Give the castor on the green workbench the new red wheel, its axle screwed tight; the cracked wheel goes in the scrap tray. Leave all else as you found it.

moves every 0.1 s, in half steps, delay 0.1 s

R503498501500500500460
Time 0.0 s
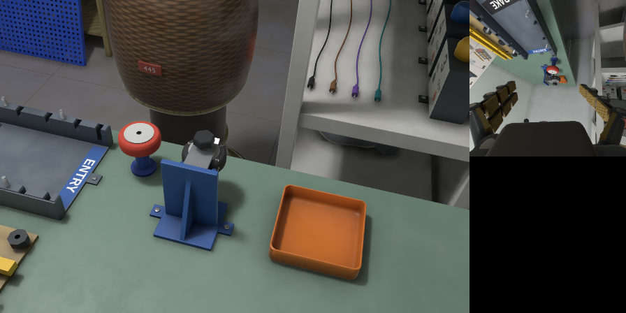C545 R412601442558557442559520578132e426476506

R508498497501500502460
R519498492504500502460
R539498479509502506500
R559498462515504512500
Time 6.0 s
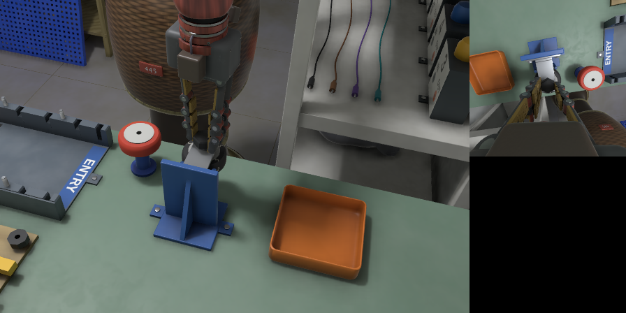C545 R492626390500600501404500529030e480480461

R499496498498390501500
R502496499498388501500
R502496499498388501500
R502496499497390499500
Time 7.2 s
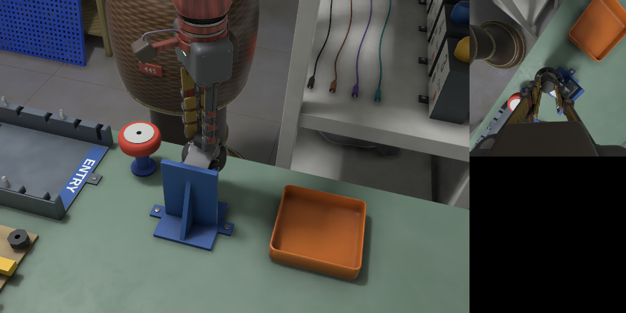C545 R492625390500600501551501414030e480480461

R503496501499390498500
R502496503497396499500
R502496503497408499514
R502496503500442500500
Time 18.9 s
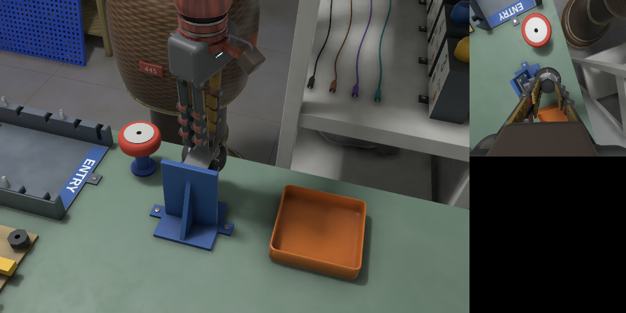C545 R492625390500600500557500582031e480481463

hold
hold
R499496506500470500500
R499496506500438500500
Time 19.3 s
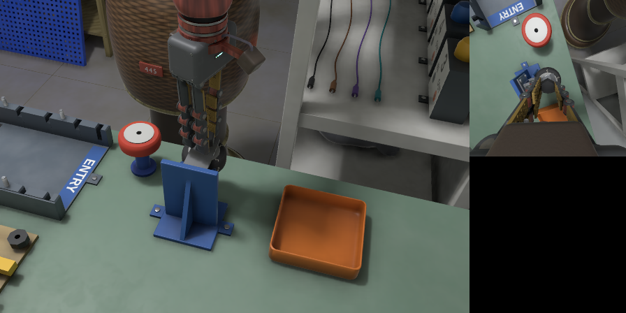C545 R492625390500600500555500584030e480481463

R499496506500410500500
R499494506498394501500
R498494504498386501500
R499494503498384501500
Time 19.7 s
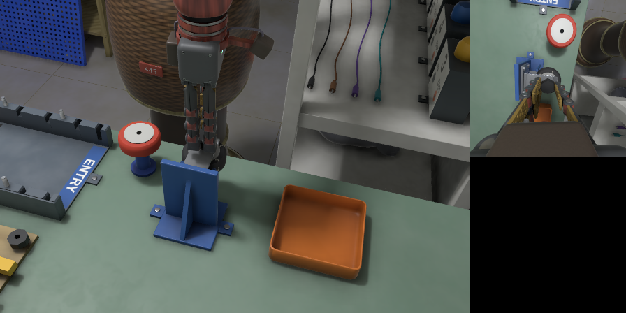C545 R492625390500600500502500600030e480481463

R499494503498382501500
R499494503498382501500
R499494503498384501500
R499494503498384501500
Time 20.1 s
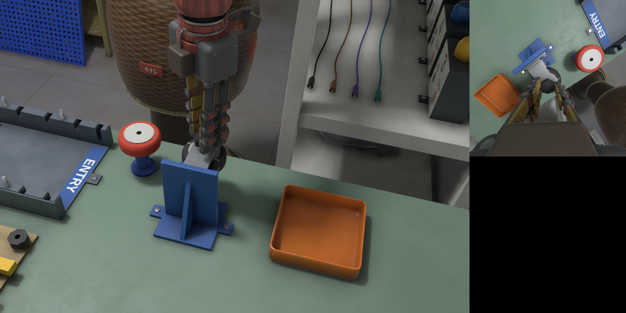C545 R492625390500600500427500568030e480481463

R499492503498384501500
R499492503498384501500
R499492503498384501500
R499492503498384501500
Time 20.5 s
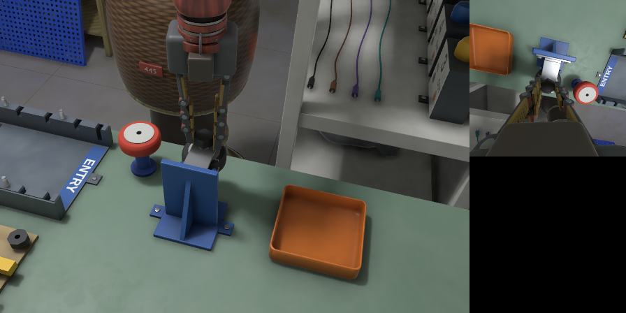C545 R492625390501600501400501491030e479481464

R499492503498384501500
R499492503498384501500
R499492503498384501500
R499490503498386501500
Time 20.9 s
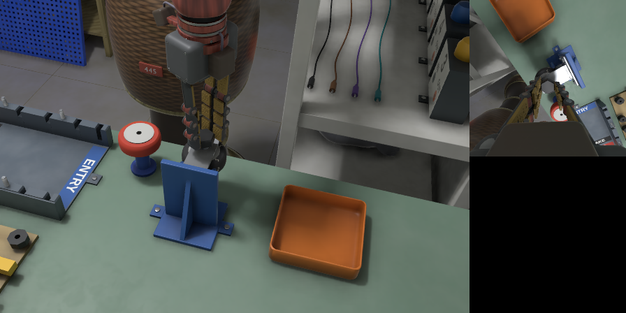C545 R492625390501600501440501420030e479482463

R501490504498386501500
R501490504498384501500
R501490504497384499500
R501490504497384499500
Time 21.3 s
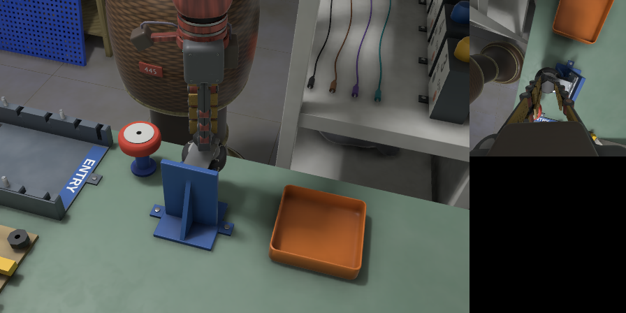C545 R492625390500600501529501404030e480482464

R501490504497384499500
R501490504497386499500
R501490504499392498500
R501488504500404500500
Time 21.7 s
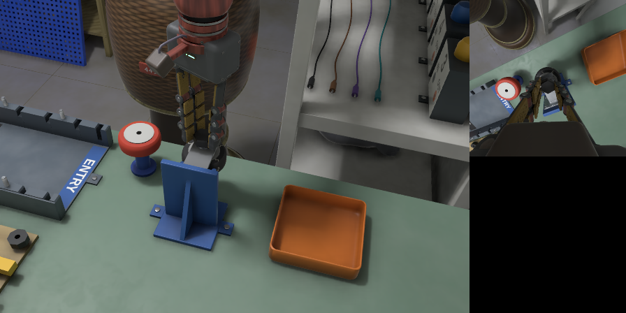C545 R492625390500600501585501448030e480482464

R501488504500440500500
hold
hold
hold
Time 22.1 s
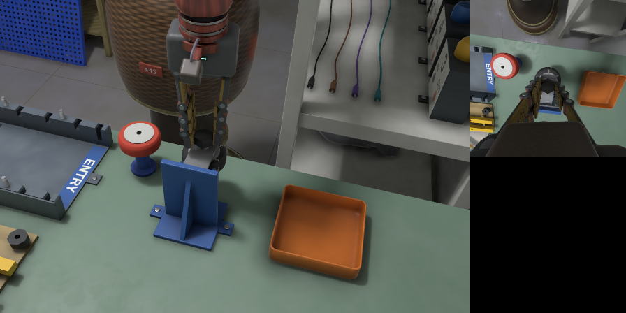C545 R492625390500600500600500491030e480481464

R501492504499500498514
R501496504
hold
Re503498476
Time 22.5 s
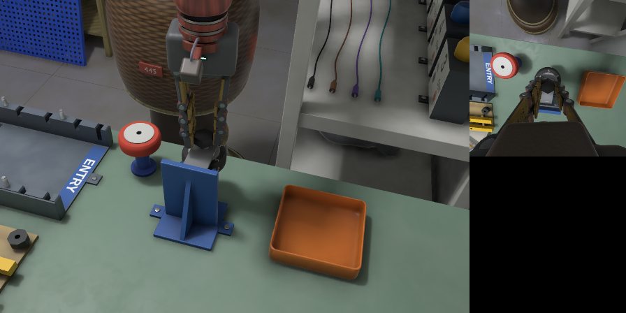C545 R492625390500600500600500492030e480482464

hold
hold
R497498502
hold
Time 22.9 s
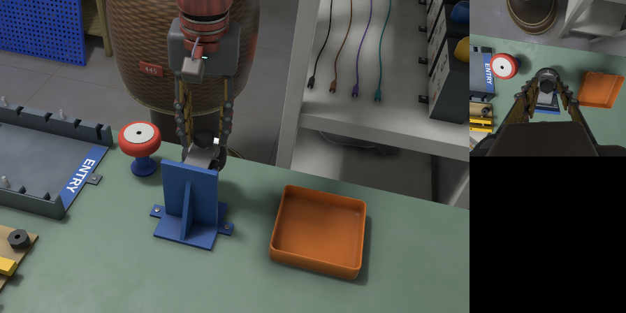C545 R492625390500600500600500492044e480481463

hold
hold
R499496503500530500500
R499496503500562500500
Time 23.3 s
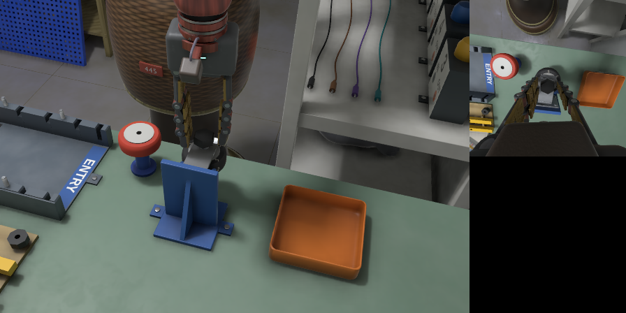C545 R492625390500600500599500484044e480481463

R499496503500590500500
R498496501500604500500
R498496501500612500500
R499498503499616498500
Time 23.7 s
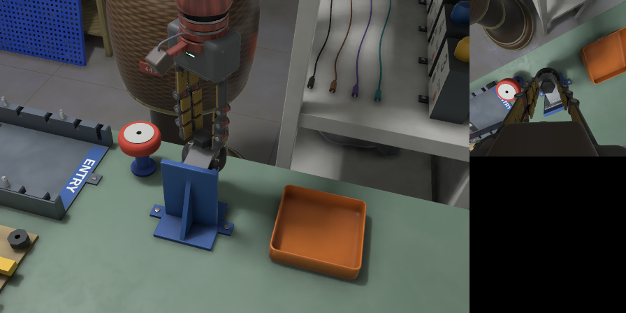C545 R492625390500600500564500423044e480481463

R499498503499616498500
R498496504499616498500
R498496504502616499500
R498496504502614499500
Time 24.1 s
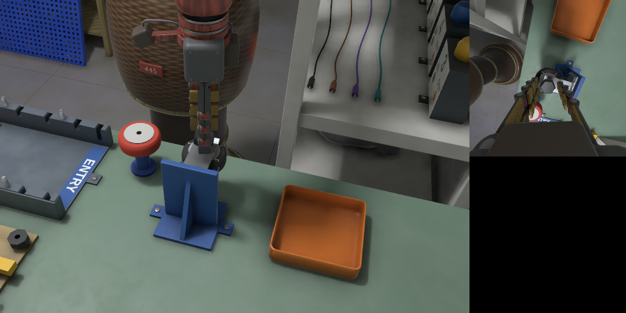C545 R492625390500600500496500400044e480481463

R498496501500614500500
R498496501500616500500
R499496503499616498500
R499496503499616498500
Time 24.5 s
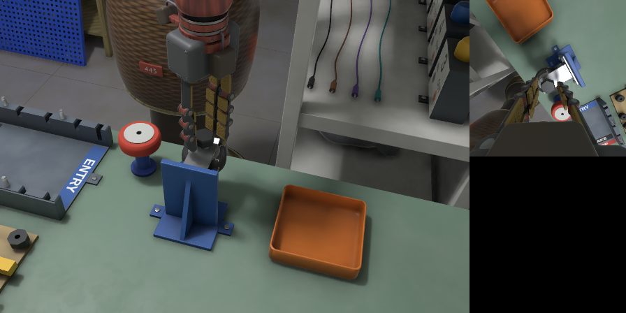C545 R492625390500600500417500445044e480481463

R499496503500614500500
R499496503500614500500
R499498503499616498500
R497496502499616498500
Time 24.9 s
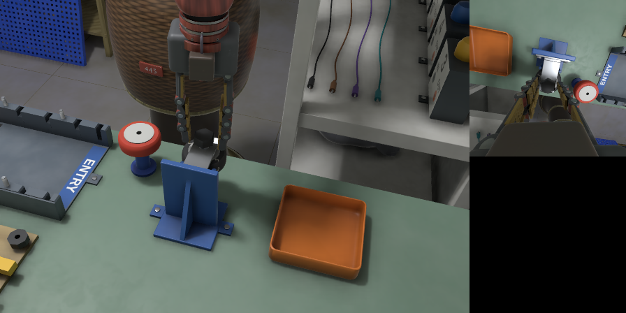C545 R492625390500600500401500514044e480481463

R497496502501614497500
R499496503502614499500
R499496503500616500500
R499496503500616500500
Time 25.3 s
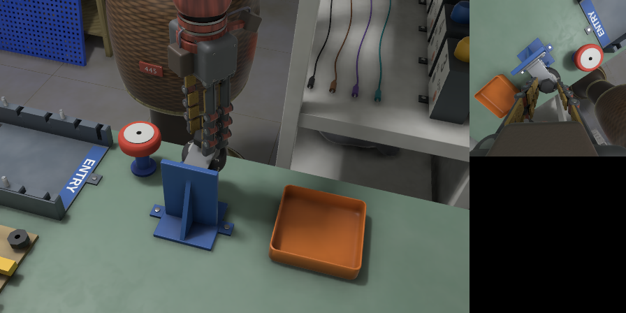C545 R492625390500600501453499588044e480481463

R499496503499616498500
R499496503499614498500
R499496503500608500500
R499496503500594500475
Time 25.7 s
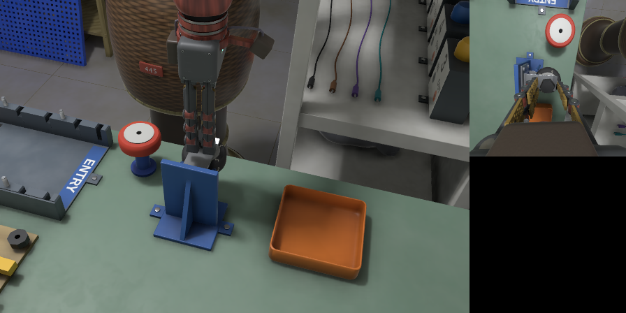C545 R492625390500600500533500595044e480481463

R499496503500560500500
R498496504500526500500
hold
hold
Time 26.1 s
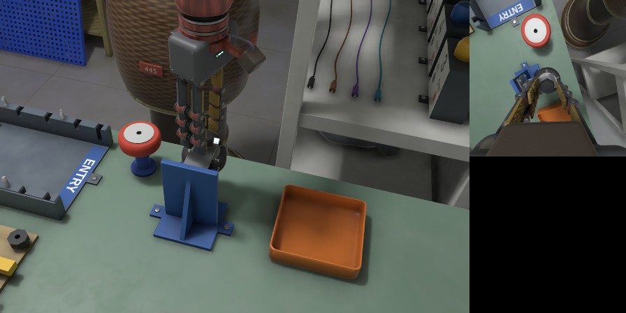C545 R492625390500600501557500582035e480481463

hold
hold
hold
hold
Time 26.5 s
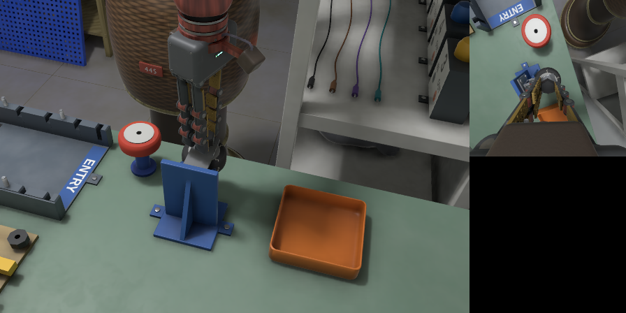C545 R492625390500600500557500582030e480481463

R501496504500472500500
R501496504500442500500
R501496504500416500500
R501496504500402500500
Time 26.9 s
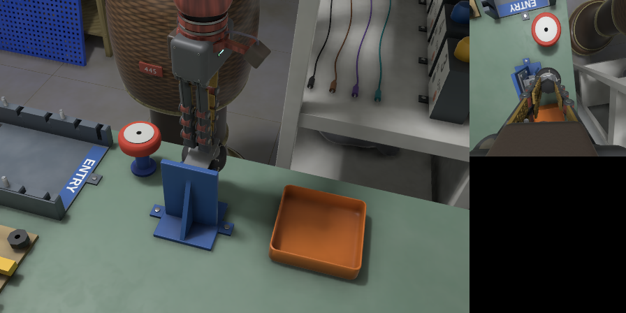C545 R492625390500600500525500597030e480481463

R501496504500394500500
R501496504500392500500
R501496504500390500500
R501494504500390500500
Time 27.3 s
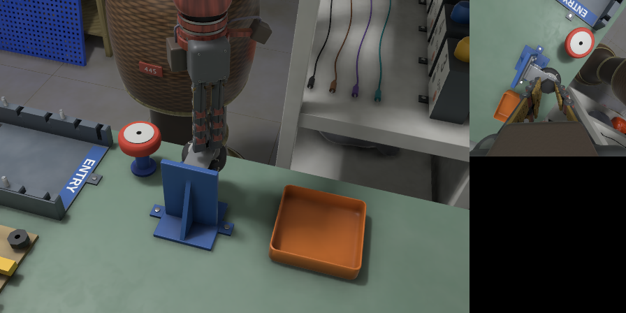C545 R492625390500600500451500587030e480481464

R501494504500390500500
R501494504498392501500
R501494504498392501500
R501494504498390501500
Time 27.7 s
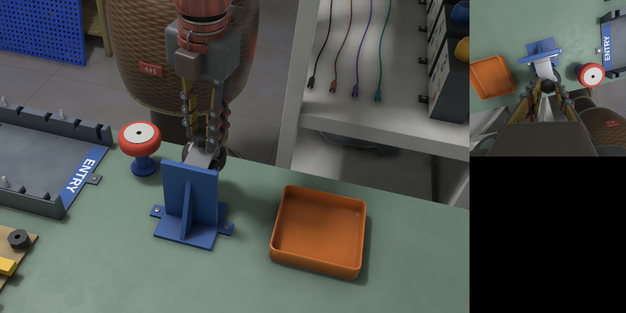C545 R492625390500600500404500528030e480481464

R501494504500390500500
R501494504498392501500
R499492506498392501500
R499492506498390501500
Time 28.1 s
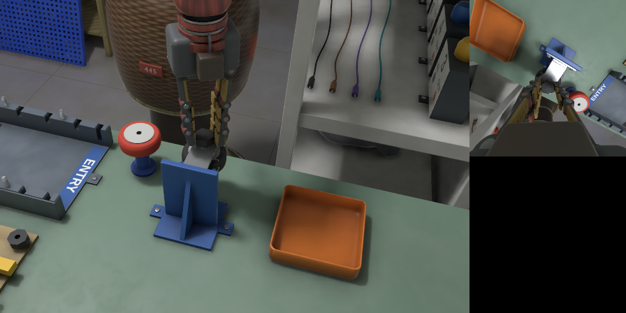C545 R492625390501600500412501453030e479481464

R499492506498390501500
R499492506498392501500
R501492504498392501500
R499492503498390501500
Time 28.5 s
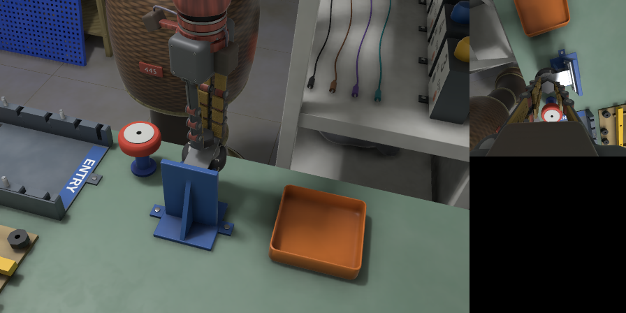C545 R492625390501600501470501405030e479481464

R499492503498390501500
R499492503498390501500
R499490503498392501500
R499490503498392501500
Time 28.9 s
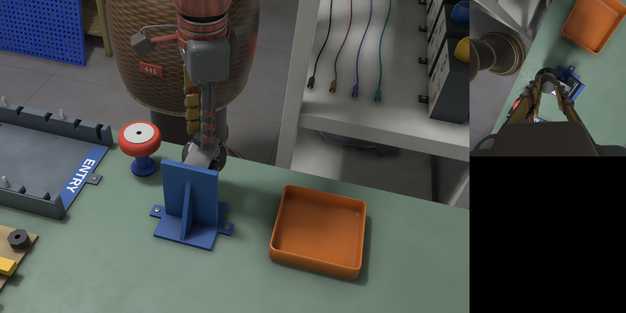C545 R492625390500600501546501411030e479482464

R499490503498390501500
R499490503497392499500
R499490503497398499500
R499490503497410499500
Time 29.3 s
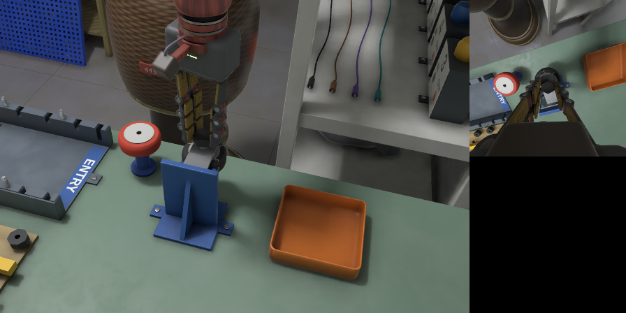C545 R492625390500600501594500467030e480482464

R499490503497442499500
hold
hold
hold
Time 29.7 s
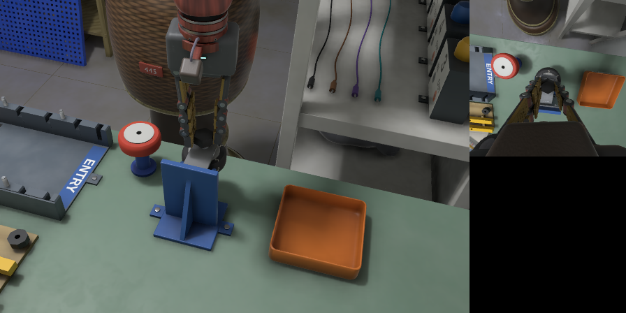C545 R492625390500600501600500492030e480482464

R499494503497498499514
R499496503
R499496503500500500500
hold
hold
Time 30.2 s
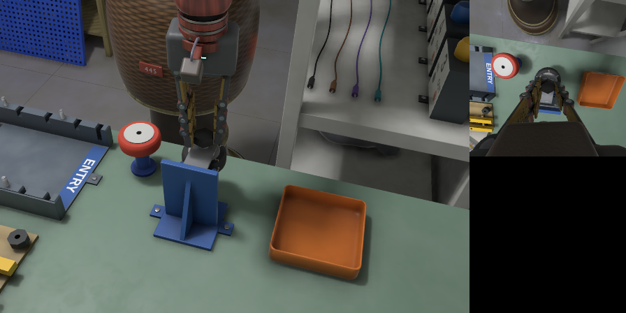C545 R492625390500600501600500492032e480482464

Re503492483
hold
hold
hold
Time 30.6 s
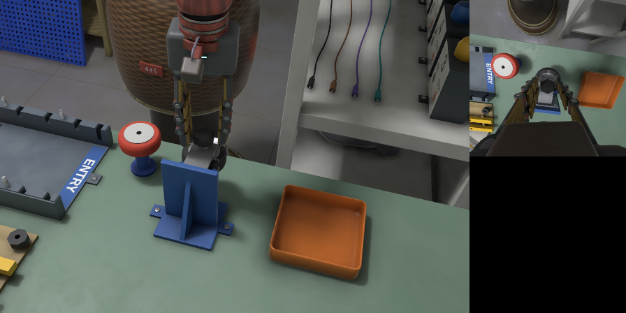C545 R492625390500600501600500492044e480481463

hold
R499498503499530498500
R499498503499562498500
R498496504500588500500
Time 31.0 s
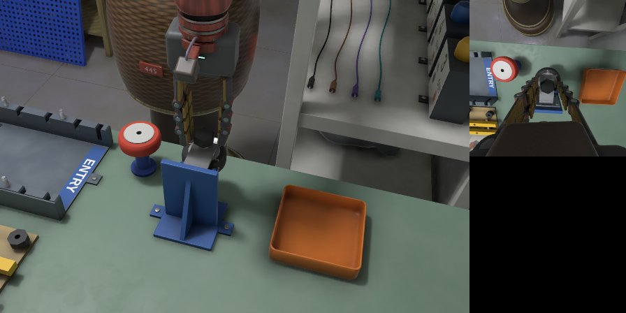C545 R492625390501600500596500471044e480481463

R499496503500604500500
R499496503500614500500
R499496503500616500500
R498496501500616500500
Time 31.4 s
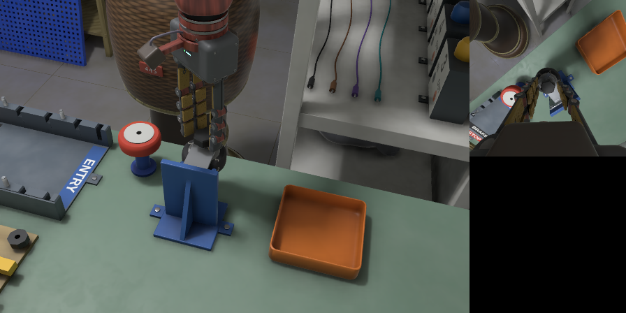C545 R492625390500600500547500412044e480481463

R498498501499616498500
R498498504499614498500
R498496504500614500500
R499496503500616500500
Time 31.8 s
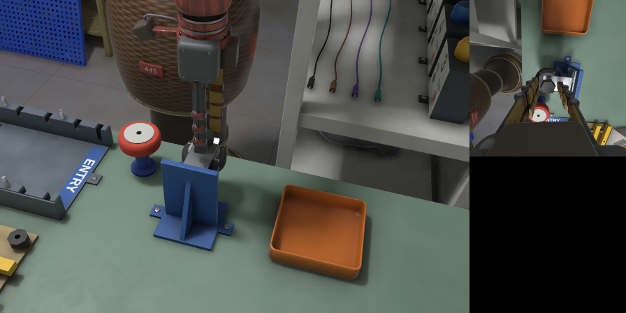C545 R492625390500600500476500403044e480481463

R499496503499616498500
R499496503499614498500
R498496501502614499500
R498496501502616499500
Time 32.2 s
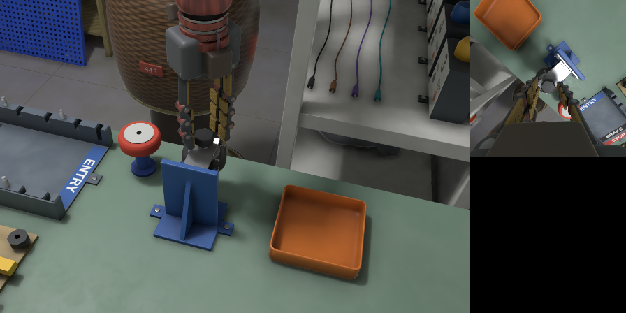C545 R492625390500600500407500462044e480481463

R498496501500616500500
R498496504499616498500
R499496506499614498500
R498496504500614500500
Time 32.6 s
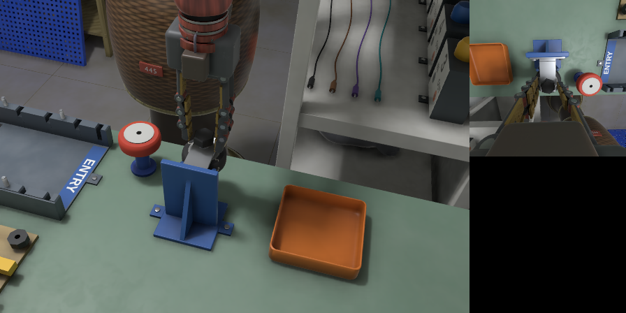C545 R492625390500600500406500534044e480481463

R499496503500616500500
R501496502499616498500
R499496503499616498500
R498496504500614500500
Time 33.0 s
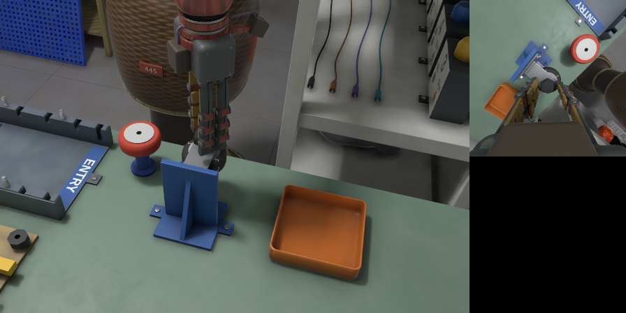C545 R492625390500600500472500596044e480481464

R498496504500614500500
R499496503499608498500
R498496501499596498475
R498498501500560500500
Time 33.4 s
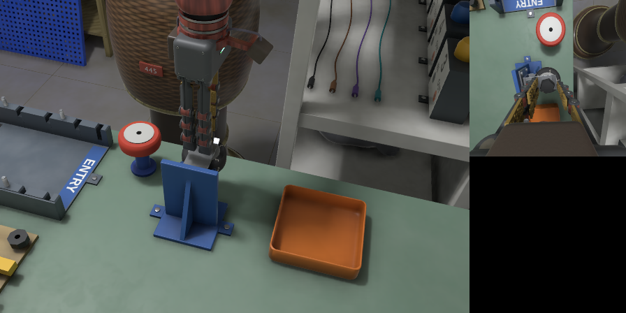C545 R492625390500600500540500592044e480481464

R499498503500526500500
hold
hold
hold
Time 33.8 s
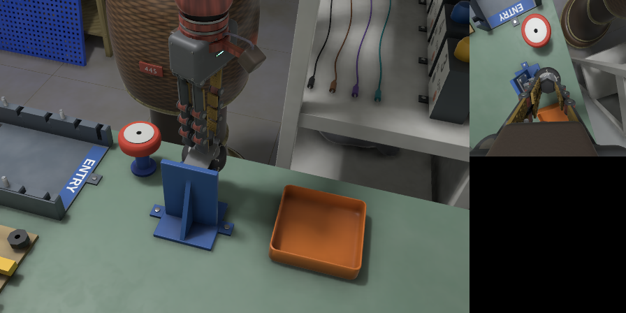C545 R492625390500600500557500582031e480481464

hold
hold
hold
R498496504500472500500
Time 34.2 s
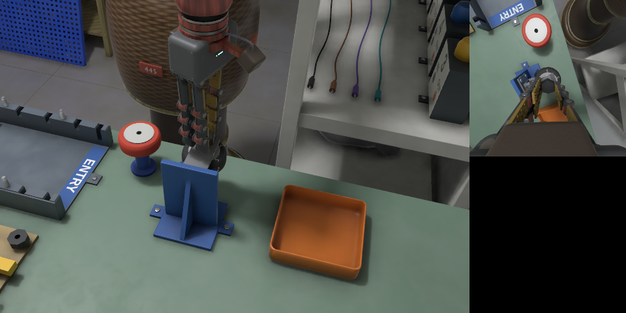C545 R492625390500600500557500582030e480481464

R498496504500442500500
R498496504500416500500
R498494504500402500500
R499494503500394500500
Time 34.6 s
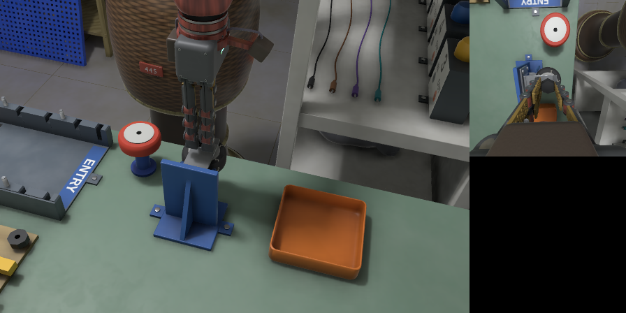C545 R492625390500600500515500599030e480481464

R499494503500394500500
R499494503500394500500
R499494503498392501500
R499494503498392501500
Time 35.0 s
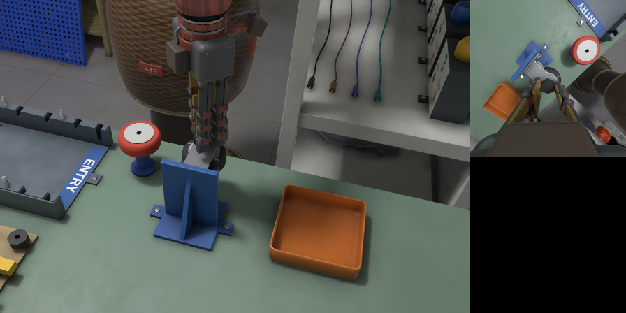C545 R492625390501600500434500575030e479481464

R499494503498392501500
R499492503498392501500
R499492503498394501500
R499492503498394501500
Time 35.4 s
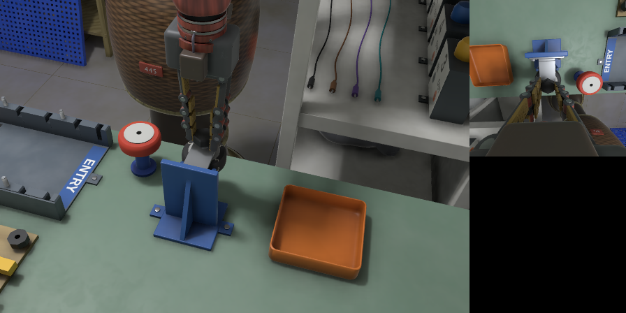C545 R492625390501600501400501508030e479481464

R499492503498392501500
R499492503498392501500
R499492503498392501500
R499492503498392501500
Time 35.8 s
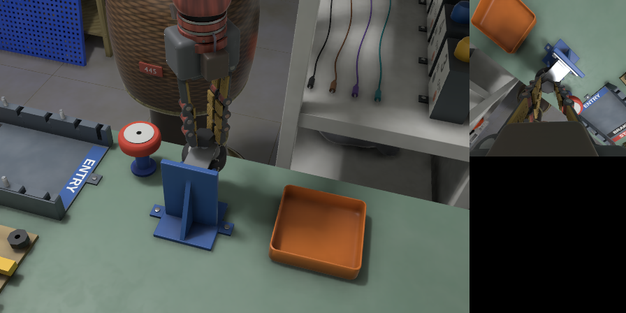C545 R492625390500600501418501443030e479482464

R499492503498394501500
R499490503498394501500
R501490504497392499500
R501490504497392499500
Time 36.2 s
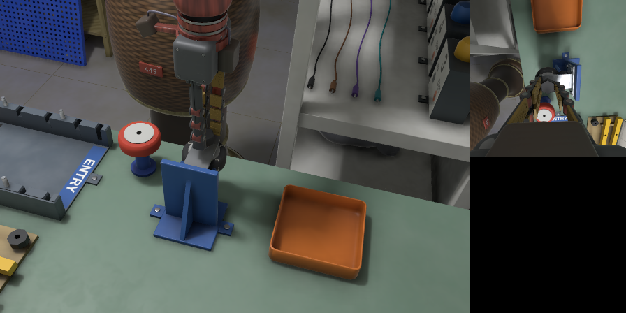C545 R492625390500600501491501400030e479482464

R501490504497394499500
R501490504497394499500
R501490504497392499500
R501490504497392499500
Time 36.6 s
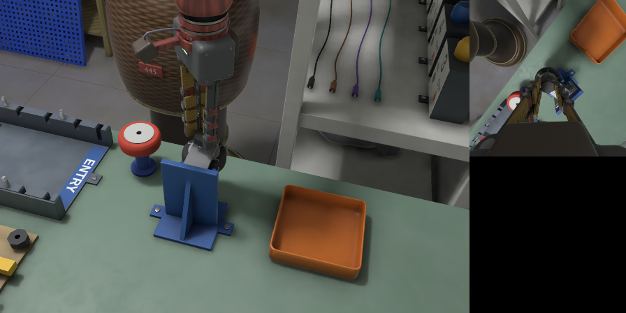C545 R492625390500600501563501422030e480482464

R501490504497394499500
R501488504499400498500
R501488504499412498500
R501488504499444498500
